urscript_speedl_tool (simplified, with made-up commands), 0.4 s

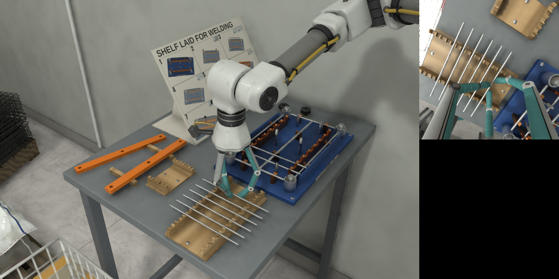R 32 610 698, 0 100 0, 63 0 78, 17, tips 0 -3 197, 18 11 200, -18 11 200. Base. Camera 640, -2 55 84, 100 3 0

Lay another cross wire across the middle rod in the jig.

speedl(in_tool([0.002, 0.046, -0.116, 0.07, -0.01, 0.00]), a=5)
rq_move(251)
set_thumb([0.000, 0.000, 0.000])
set_index([0.000, 0.000, 0.000])
set_middle([0.000, 0.000, 0.000])
set_base([0.000, 0.000, 0.000])
